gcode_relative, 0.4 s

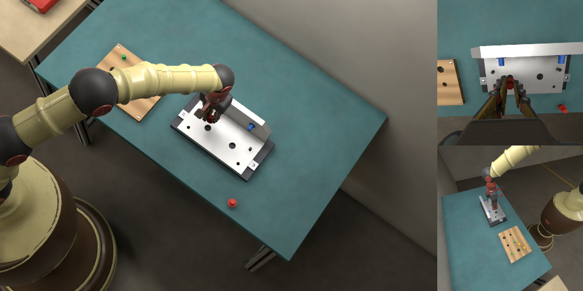R 653 -282 129, 0 0 -100, 4 -100 0, 15. Base. Camera 24 -599 1783, 32 13 -94, 62 -78 10

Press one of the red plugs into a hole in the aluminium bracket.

G91 G1 X-6.5 Y0.3 Z-38.9 A0.5 B0.1 C0.0 S0.4
